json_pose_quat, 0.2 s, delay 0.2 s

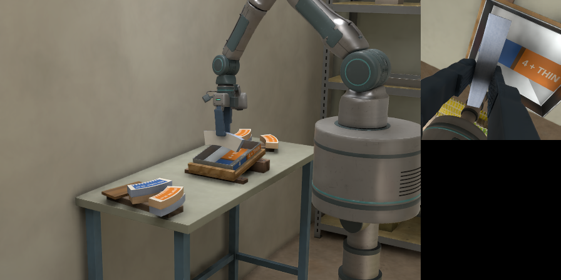R 510 164 155, -15 13 -98, 40 -90 -18, 23. Camera -1168 1606 704, 75 -61 -25, -63 -77 1
{"arm": {"position": [0.510, 0.164, 0.155], "rotation": [0.082, -0.972, -0.212, 0.060], "gripper": 0.023}}

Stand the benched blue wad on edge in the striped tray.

{"arm": {"position": [0.512, 0.187, 0.140], "rotation": [0.110, -0.975, -0.173, 0.084], "gripper": 0.000}}
